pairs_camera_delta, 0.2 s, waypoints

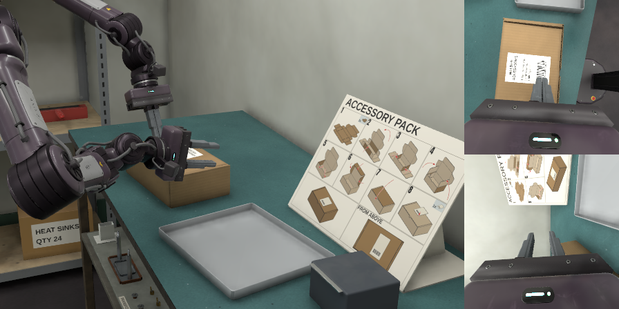R -46 0 1423, 83 3 56, -19 95 24, 30. L -191 -53 1645, 24 97 -6, -85 18 -50, 0. Base. Camera 660, 1 -94 -35

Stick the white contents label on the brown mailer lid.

R: position x=-1 y=-1 z=+1 rotation rx=+0.0 ry=+0.1 rz=-0.1 | L: position x=-19 y=-28 z=+33 rotation rx=+0.0 ry=+0.5 rz=+0.2 grip=+36 | base forward=+0 left=+0 turn_left=+0.0
